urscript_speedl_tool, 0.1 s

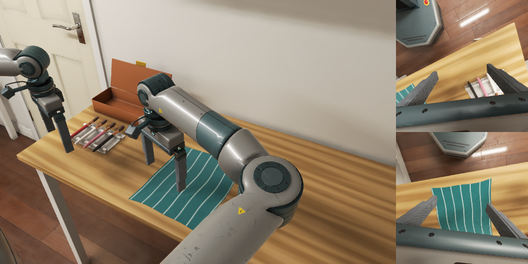R -96 630 627, 0 100 0, -67 0 74, 128. L -443 632 786, 0 100 0, -67 0 74, 128. Base. Camera 778, 0 61 79, 100 1 0

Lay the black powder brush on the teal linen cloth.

speedl(in_tool([-0.015, 0.020, 0.010, 0.03, 0.03, 0.00]), a=5) # right
rq_move(0) # right
speedl(in_tool([-0.017, 0.019, 0.016, 0.03, 0.03, 0.00]), a=5) # left
rq_move(0) # left
set_base([0.140, 0.104, 0.12])
